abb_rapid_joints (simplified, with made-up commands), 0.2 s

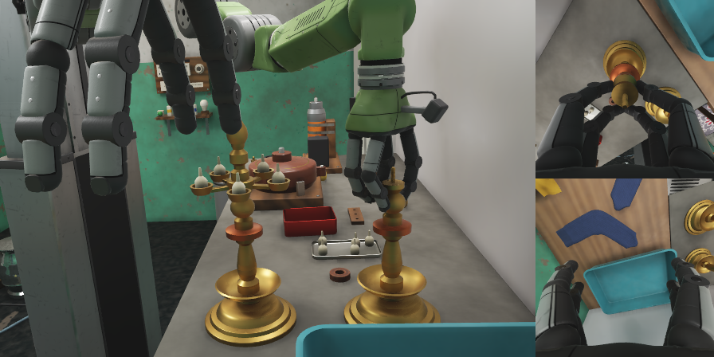R joints 46 -7 95 29 109 160 -27, 385 -513 342, 0 0 -100, 0 100 0, 126, tips 18 -74 147, 18 74 147, -18 74 147, -18 -74 147. L joints -38 15 41 48 134 129 -131, 483 -117 180, 1 -1 -100, -53 -85 0, 23, tips 20 19 144, 18 -20 145, -18 -4 145, -18 4 145. Torso joints 817. Base. Camera 540 -766 391, -31 91 -27, 95 31 -6
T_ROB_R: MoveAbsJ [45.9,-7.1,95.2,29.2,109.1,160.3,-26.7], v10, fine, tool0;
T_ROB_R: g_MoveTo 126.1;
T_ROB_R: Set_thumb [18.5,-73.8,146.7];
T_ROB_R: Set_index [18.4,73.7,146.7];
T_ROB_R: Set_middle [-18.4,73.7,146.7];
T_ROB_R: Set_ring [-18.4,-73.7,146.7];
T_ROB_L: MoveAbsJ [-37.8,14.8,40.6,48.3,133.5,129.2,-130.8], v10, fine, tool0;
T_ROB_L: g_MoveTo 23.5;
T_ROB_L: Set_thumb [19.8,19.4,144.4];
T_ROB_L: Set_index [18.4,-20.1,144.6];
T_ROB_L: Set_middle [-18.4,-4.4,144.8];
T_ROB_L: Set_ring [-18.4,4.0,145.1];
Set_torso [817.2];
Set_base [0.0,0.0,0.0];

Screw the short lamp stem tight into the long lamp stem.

T_ROB_R: MoveAbsJ [45.8,-6.9,95.1,29.1,109.1,160.3,-26.7], v10, fine, tool0;
T_ROB_L: MoveAbsJ [-37.7,14.9,40.3,47.9,133.9,128.8,-132.2], v10, fine, tool0;
T_ROB_L: g_MoveTo 8.7;
T_ROB_L: Set_thumb [18.4,-22.7,116.1];
T_ROB_L: Set_index [20.4,35.9,98.6];
T_ROB_L: Set_middle [-18.4,47.6,88.8];
T_ROB_L: Set_ring [-18.4,-47.9,88.4];
Set_base [0.1,0.0,0.0];
